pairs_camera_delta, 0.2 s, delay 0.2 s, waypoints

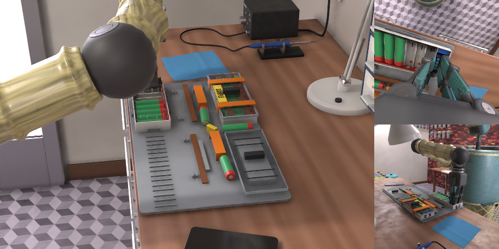R -98 -114 1501, 2 86 51, -13 -50 85, 15. Camera 713, -2 -86 -51

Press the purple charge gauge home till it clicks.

position x=+0 y=-4 z=-2 rotation rx=+0.4 ry=+0.6 rz=+0.0 grip=-1
